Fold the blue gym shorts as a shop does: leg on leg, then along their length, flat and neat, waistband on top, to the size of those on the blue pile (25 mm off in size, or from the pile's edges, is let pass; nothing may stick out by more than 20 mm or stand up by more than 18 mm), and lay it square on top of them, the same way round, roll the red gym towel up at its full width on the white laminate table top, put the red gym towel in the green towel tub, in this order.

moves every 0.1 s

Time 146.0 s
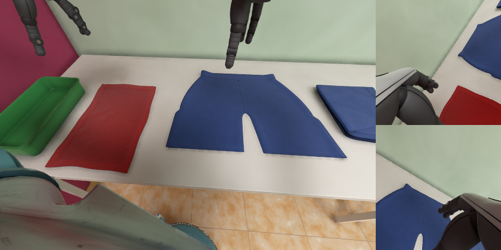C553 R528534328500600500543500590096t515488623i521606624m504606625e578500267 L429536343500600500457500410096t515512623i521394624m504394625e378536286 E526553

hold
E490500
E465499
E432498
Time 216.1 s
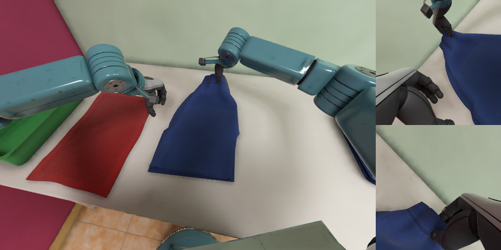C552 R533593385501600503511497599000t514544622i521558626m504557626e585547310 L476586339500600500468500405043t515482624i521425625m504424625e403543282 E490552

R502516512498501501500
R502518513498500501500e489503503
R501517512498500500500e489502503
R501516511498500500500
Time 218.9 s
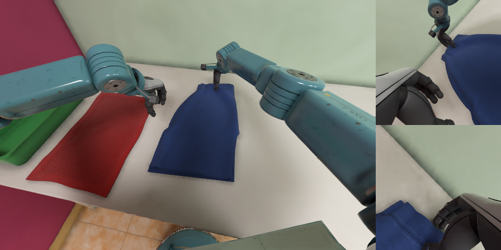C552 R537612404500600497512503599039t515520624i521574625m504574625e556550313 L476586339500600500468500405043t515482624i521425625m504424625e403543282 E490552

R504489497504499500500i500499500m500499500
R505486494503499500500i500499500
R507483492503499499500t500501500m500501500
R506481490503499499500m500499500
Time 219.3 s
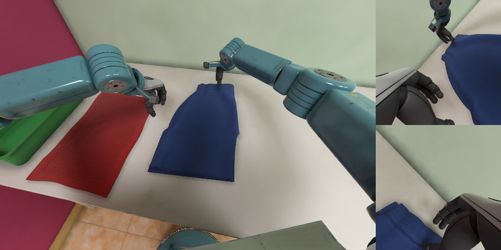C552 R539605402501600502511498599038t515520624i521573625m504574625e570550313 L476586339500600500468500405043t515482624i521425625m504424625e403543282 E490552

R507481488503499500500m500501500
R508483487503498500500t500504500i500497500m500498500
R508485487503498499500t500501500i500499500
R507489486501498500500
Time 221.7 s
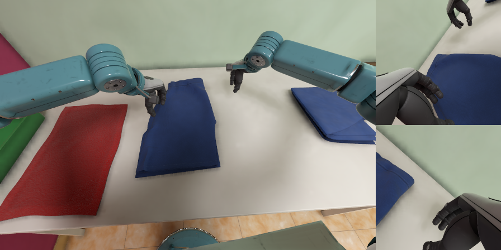C552 R550593377500600500502500600034t515522625i521571625m504571625e602545304 L476586339500600500468500405043t515482624i521425625m504424625e403542281 E490552

B499507480
hold
hold
hold
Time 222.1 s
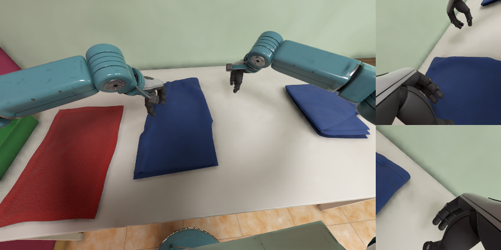C552 R550593377500600500502500600034t515522625i521571625m504571625e603545302 L476586339500600500468500405043t515482624i521425625m504424625e403542282 E490552

hold
hold
R499500499
R496500495 L497501496500498500500
R493500489500499501500t500499500i500501500m500501500 L494501492500496499500
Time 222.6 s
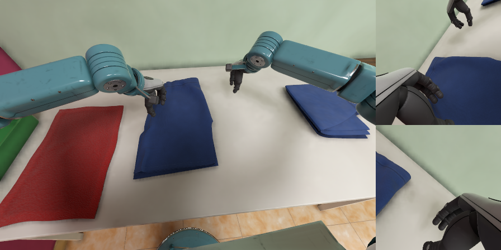C552 R549593376500600500502500600034t515522625i521571625m504571625e603546302 L476586338500600500469500405043t515482624i521425625m504424625e403543281 E490552

R488500481500497501500 L490503487500494499500t500499500m500501500
R483501474500497501500 L487504483500493499500
R480501469500497501500 L485506479500491499500
R478502466500496502500t500499500i500501500m500501500 L485508478500489499500
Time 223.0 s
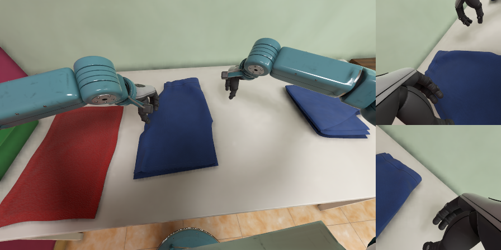C552 R543594366498600500498500600035t515522625i521572625m504572625e605547300 L471588331502600500479501402042t515482624i521425625m504425625e397544277 E490552

R478502464500495502500 L486509477500489499500i500501500
R479503464500496502500t500499500i500501500m500501500 L487510477500489498500
R480503464500496501500e501501499 L489510478500489498500
R480503465500496501500t500499500i500501500m500501500 L491511479500489499500
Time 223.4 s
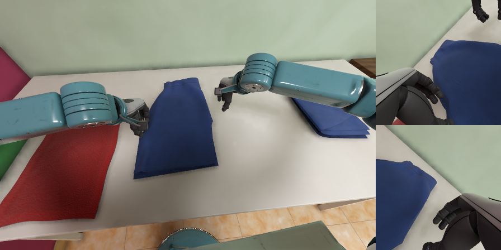C552 R533595351496600501492499600037t515521624i521573626m504573625e606548299 L465592322504600501495502400042t515482624i521425625m504425625e392548272 E490552

R481504465500495502500 L493512480500488499500t500499500
R482505465499495502500t500499500i500501500m500501500 L494513480500488498500
R484505465499496501500t500499500 L497513481500490498500e500508497
R484506465500497501500 L499514481500492499500
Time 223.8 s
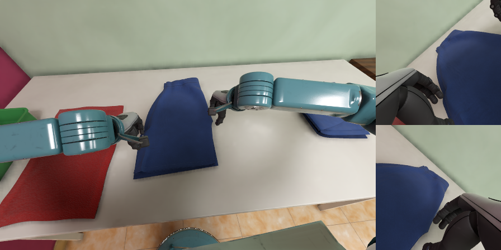C552 R526596336494600501485498599039t515520624i521574626m504574625e605551299 L463597313507600503512502401041t515481624i521425625m504425625e391552270 E490552

R485509466500498501500 L501514482500495500500
R486513466 L502516482
R487518466e486514504 L503517483
R487521467 L504519484
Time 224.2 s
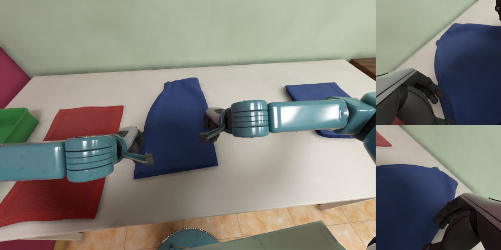C552 R520601323493600501483498599039t515520624i521574626m504574625e601556300 L464603306507600503517502401041t515481624i521425625m504425625e392557269 E490552

R489521470 L504518486
R492520474 L504516489
R494516480 L504513491
R496511487 L503509494
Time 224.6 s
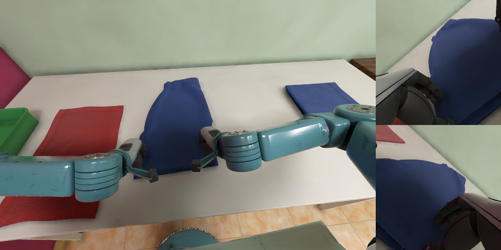C552 R516610310493600501483498599040t515520624i521574626m504574625e596564300 L466610301507600503517502401041t515481624i521425625m504425625e393562268 E490552

R498506493 L502504497
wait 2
L500500500
hold
R500501501 L500502501
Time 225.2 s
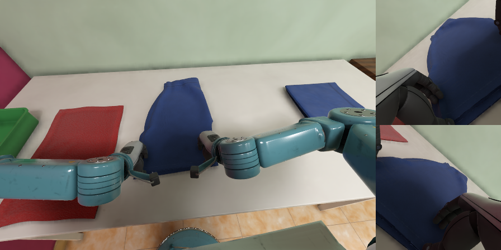C552 R515611308493600501483498599040t515520624i521574626m504574625e595565300 L466611300507600503516502401041t515481624i521425625m504425625e394563268 E490552

R500503502 L500503502
R500504503 L500504503
R500504503 L500504503
R500504503 L500504503500499500500
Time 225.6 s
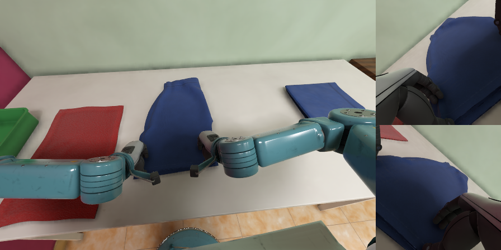C552 R515613309493600500483498599040t515520624i521574626m504574625e595566300 L466613301507600503516502401041t515481624i521425625m504425625e394564267 E490552

R500503503 L500504502
R500502502
hold
hold
Lm500501500
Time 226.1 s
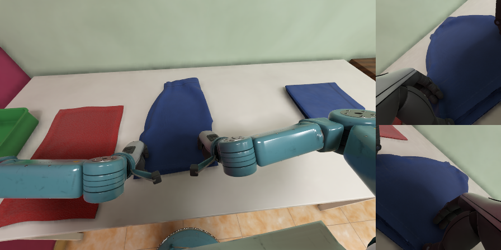C552 R515614310493600500483498599040t515519624i521574626m504574625e595566299 L466614301507600503517502402040t515481624i521425625m504426625e394564267 E490552

hold
R500501500 L500501501
R500502500 L500503501
R499503500 L500504500
R499504500 L500503500m500499500
